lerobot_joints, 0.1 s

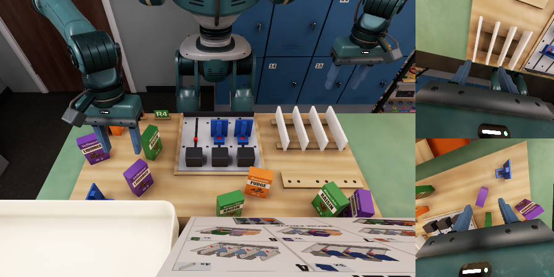R joints 102 34 -106 74 -85 76 -137, 600 -218 1032, 18 -1 -98, -7 -100 0, 59. L joints 99 72 -93 114 -84 95 -138, 397 330 1045, -1 0 -100, 0 -100 0, 59. Torso joints 436. Base. Camera 929 -23 1447, -65 -1 -76, 0 100 -1
{"right_j1.pos": 102.4, "right_j2.pos": 33.6, "right_j3.pos": -106.3, "right_j4.pos": 73.7, "right_j5.pos": -84.6, "right_j6.pos": 76.2, "right_j7.pos": -136.6, "right_grip.pos": 54, "left_j1.pos": 99.4, "left_j2.pos": 71.7, "left_j3.pos": -93.0, "left_j4.pos": 113.9, "left_j5.pos": -84.4, "left_j6.pos": 94.6, "left_j7.pos": -137.5, "left_grip.pos": 54, "t1.pos": 435.8, "forward.pos": 0.0, "left.pos": 0.0, "turn_left.pos": 0.0}

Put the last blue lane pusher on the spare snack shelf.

{"right_j1.pos": 100.3, "right_j2.pos": 34.0, "right_j3.pos": -105.7, "right_j4.pos": 64.0, "right_j5.pos": -85.6, "right_j6.pos": 74.0, "right_j7.pos": -145.1, "right_grip.pos": 54, "left_j1.pos": 99.4, "left_j2.pos": 71.7, "left_j3.pos": -93.0, "left_j4.pos": 113.8, "left_j5.pos": -84.4, "left_j6.pos": 94.6, "left_j7.pos": -137.5, "left_grip.pos": 53, "t1.pos": 435.7, "forward.pos": -0.2, "left.pos": 0.1, "turn_left.pos": 0.0}
